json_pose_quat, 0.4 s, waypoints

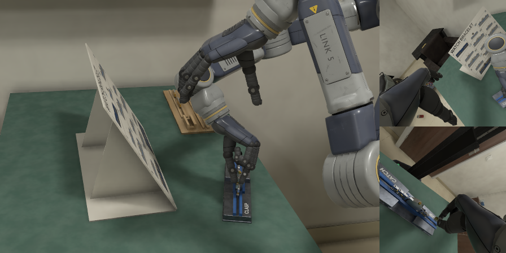R 403 150 80, -2 38 -93, -100 -5 0, 0, tips 15 39 125, 16 54 126, 7 44 66, -10 41 59, -22 40 54. L 437 323 341, 0 0 -100, -100 0 0, 96, tips 15 12 123, 21 -106 124, 4 -106 125, -13 -107 122, -28 -104 102. Base. Camera 370 1132 676, 13 -89 -44, -99 -16 3
{"right": {"position": [0.403, 0.150, 0.080], "rotation": [0.132, -0.710, 0.678, 0.138], "gripper": 0.000, "thumb": [0.015, 0.039, 0.125], "index": [0.016, 0.054, 0.126], "middle": [0.007, 0.044, 0.066], "ring": [-0.010, 0.041, 0.059], "little": [-0.022, 0.040, 0.054]}, "left": {"position": [0.437, 0.323, 0.341], "rotation": [0.000, 0.707, -0.707, 0.002], "gripper": 0.096, "thumb": [0.015, 0.012, 0.123], "index": [0.021, -0.106, 0.124], "middle": [0.004, -0.106, 0.125], "ring": [-0.013, -0.107, 0.122], "little": [-0.028, -0.104, 0.102]}, "base": [0.000, 0.000, 0.000]}

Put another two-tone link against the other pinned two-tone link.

{"right": {"position": [0.400, 0.154, 0.056], "rotation": [0.131, -0.720, 0.667, 0.139], "thumb": [0.016, 0.046, 0.123], "index": [0.017, 0.047, 0.124], "ring": [-0.011, 0.041, 0.059], "little": [-0.021, 0.040, 0.054]}, "left": {"position": [0.437, 0.322, 0.341], "rotation": [0.000, 0.707, -0.707, -0.001]}}
